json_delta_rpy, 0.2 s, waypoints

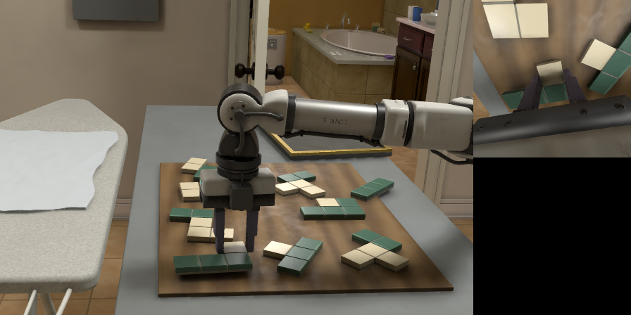R 882 141 40, 0 -1 -100, -100 6 0, 38. Base. Camera 1121 1035 495, -24 -92 -32, -97 24 4

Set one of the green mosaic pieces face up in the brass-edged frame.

{"arm": {"position": {"x": -8.8, "y": -12.4, "z": 20.0}, "rotation": {"roll": 0.0, "pitch": 0.0, "yaw": 3.0}, "grip": 0.23}, "base": {"forward": -0.1, "left": -0.1, "turn_left": 0.0}}
